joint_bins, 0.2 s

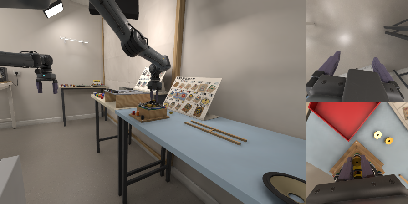R joints 20 34 15 52 -76 -64 -131, 442 -548 899, 0 1 -100, -5 -100 -1, 25. L joints 0 0 -11 99 3 -99 7, 428 180 926, 0 0 -100, 0 -100 0, 94. Torso joints 606. Camera -510 -545 1055, 98 0 -18, 1 -100 4

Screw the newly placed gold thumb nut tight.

128 128 128 128 128 128 128 0 128 128 128 128 128 128 128 255 128
